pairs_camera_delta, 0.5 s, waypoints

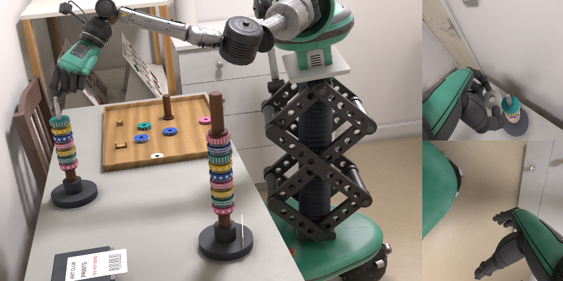R 351 -35 2304, 74 67 11, -54 48 69, 96, tips 15 -12 123, 21 106 124, 4 106 125, -13 107 122, -28 104 102. L -352 -112 1299, -27 82 51, 36 -41 84, 19, tips 18 -23 107, 17 -69 108, 6 -44 64, -10 -42 58, -22 -41 52. Base. Camera 1460, -7 -91 -41

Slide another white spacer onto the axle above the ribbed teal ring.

R: position x=+0 y=+0 z=+0 thumb thumb_x=+0 thumb_y=+0 thumb_z=+0 index index_x=+0 index_y=+0 index_z=+0 ring ring_x=+0 ring_y=+0 ring_z=+0 | L: position x=-18 y=-2 z=+5 rotation rx=-0.1 ry=+0.0 rz=+0.0 grip=-2 thumb thumb_x=+0 thumb_y=+0 thumb_z=-1 index index_x=+0 index_y=+3 index_z=-1 middle middle_x=+0 middle_y=+0 middle_z=+3 ring ring_x=+0 ring_y=+0 ring_z=+1 little little_x=+1 little_y=+1 little_z=+2 | base forward=+0 left=+0 turn_left=+0.0
